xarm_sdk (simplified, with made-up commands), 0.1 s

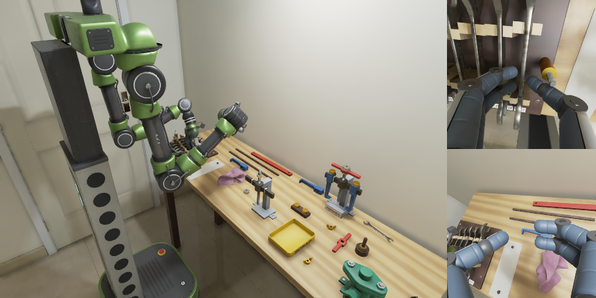R 522 -132 1120, 65 40 -65, 34 -91 -23, 31, tips 0 -24 129, 12 23 130, -12 23 130. L 426 121 922, 1 11 -99, -1 -99 -11, 13, tips 0 16 145, 12 -14 147, -12 -14 146. Base. Camera -229 -1063 1679, 51 70 -50, 80 -60 -2
right.set_servo_cartesian([522.3, -132.1, 1119.8, -160.5, -46.8, 6.0])
right.set_gripper_position(207)
right.move_thumb(0.0, -24.4, 129.3)
right.move_index(11.5, 23.4, 130.5)
right.move_middle(-11.5, 23.3, 130.1)
left.set_servo_cartesian([425.5, 121.1, 922.4, -173.8, -0.4, -0.5])
left.set_gripper_position(85)
left.move_thumb(0.0, 15.7, 144.7)
left.move_index(11.5, -13.9, 146.6)
left.move_middle(-11.5, -14.0, 146.3)
base.move(0.0, 0.0, 0.0)

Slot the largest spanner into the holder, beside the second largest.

right.set_servo_cartesian([534.6, -166.5, 1113.4, -177.4, -49.7, 11.1])
right.set_gripper_position(209)
right.move_thumb(0.0, -24.2, 129.1)
right.move_index(11.5, 24.0, 130.4)
right.move_middle(-11.5, 23.4, 130.0)
left.set_servo_cartesian([429.1, 122.1, 962.7, -174.6, -3.1, -0.7])
left.set_gripper_position(130)
left.move_thumb(0.0, 20.0, 145.2)
left.move_index(11.5, -16.0, 146.8)
left.move_middle(-11.5, -16.2, 146.6)
base.move(0.1, -0.2, 0.0)
